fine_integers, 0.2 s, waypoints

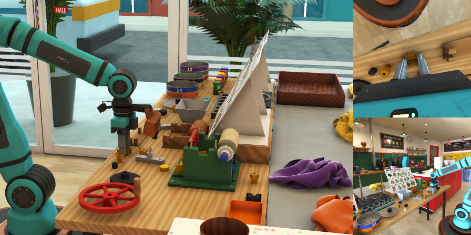R 390 16 796, 0 0 -100, 13 99 0, 26. Base. Camera 783 -1575 1414, -13 95 -30, 99 14 1
38981,1633,79563,2076,31313,0,2638,0,0,0

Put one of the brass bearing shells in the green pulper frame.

38978,1618,79562,2084,31301,3,0,0,10,-1
